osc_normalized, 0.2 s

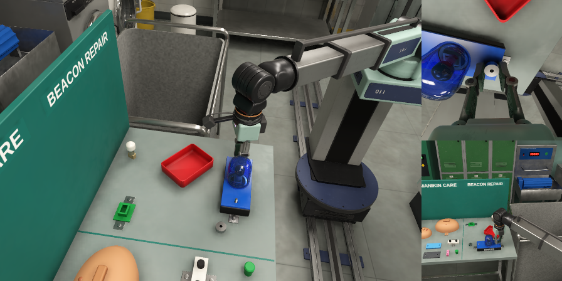R 626 -568 55, 0 0 -100, -96 -27 0, 23. Camera 1228 -602 651, -73 -6 -68, -13 99 6

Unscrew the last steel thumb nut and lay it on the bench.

[0.000, 0.000, 0.000, 0.000, 0.000, -0.349, 0.20]
